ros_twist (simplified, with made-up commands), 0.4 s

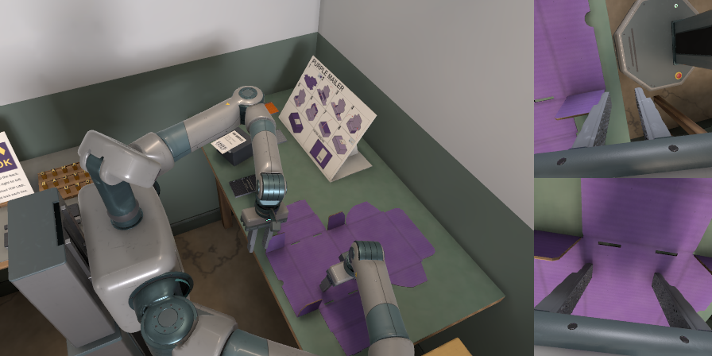R 549 -160 18, 0 28 -96, -100 1 0, 95. L 368 32 55, -18 0 -98, -98 2 18, 38. Base. Camera 118 -611 1118, 27 62 -74, 91 -41 -1

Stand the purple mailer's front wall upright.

right_twist: {linear: {x: 0.000, y: 0.000, z: 0.000}, angular: {x: 0.00, y: 0.00, z: 0.00}}
right_gripper: {position: 0.095}
left_twist: {linear: {x: 0.059, y: -0.001, z: 0.044}, angular: {x: 0.00, y: -0.45, z: 0.00}}
left_gripper: {position: 0.040}
cmd_vel: {linear: {x: 0.000, y: 0.000}, angular: {z: 0.000}}
